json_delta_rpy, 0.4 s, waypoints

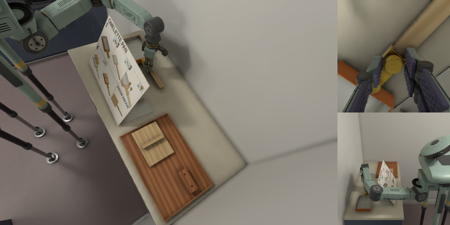R 678 -280 55, -1 0 -100, -81 -59 1, 32. Base. Camera 262 -801 824, 38 26 -89, 79 -59 17

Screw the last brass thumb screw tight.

{"arm": {"position": {"x": -0.1, "y": 0.0, "z": 0.6}, "rotation": {"roll": 0.0, "pitch": 0.0, "yaw": 53.2}}, "base": {"forward": 0.0, "left": 0.1, "turn_left": 0.0}}
